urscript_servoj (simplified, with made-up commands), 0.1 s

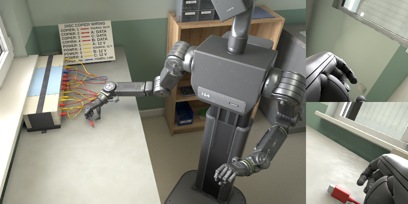R joints -23 21 65 72 98 -59 -67, 243 -620 822, 54 13 -83, 80 -38 47, 19, tips 14 15 91, 14 58 92, 5 36 62, -8 34 56, -18 33 50. L joints -44 8 -6 128 -53 22 41, 337 104 934, 83 -27 -49, -37 40 -84, 13, tips 14 -21 90, 14 -57 92, 5 -36 62, -8 -34 56, -18 -33 50. Torso joints 785. Base. Camera 975 225 1783, -67 -42 -62, -54 84 1
right: servoj([-0.3994, 0.3702, 1.1392, 1.2486, 1.7183, -1.0339, -1.1616])
right: rq_move(195)
right: set_thumb([0.014, 0.015, 0.091])
right: set_index([0.014, 0.058, 0.092])
right: set_middle([0.005, 0.036, 0.062])
right: set_ring([-0.008, 0.034, 0.056])
right: set_little([-0.018, 0.033, 0.050])
left: servoj([-0.7692, 0.1330, -0.0989, 2.2311, -0.9286, 0.3914, 0.7171])
left: rq_move(215)
left: set_thumb([0.014, -0.021, 0.090])
left: set_index([0.014, -0.057, 0.092])
left: set_middle([0.005, -0.036, 0.062])
left: set_ring([-0.008, -0.034, 0.056])
left: set_little([-0.018, -0.033, 0.050])
set_torso([0.785])
set_base([0.000, 0.000, 0.0000])

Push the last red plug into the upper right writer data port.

right: servoj([-0.4908, 0.4577, 1.0684, 1.3228, 1.5869, -1.0113, -0.8776])
right: rq_move(211)
right: set_thumb([0.014, 0.021, 0.091])
right: set_ring([-0.008, 0.034, 0.055])
left: rq_move(214)
left: set_thumb([0.014, -0.021, 0.091])
left: set_index([0.014, -0.057, 0.091])
set_base([0.000, 0.000, -0.0001])
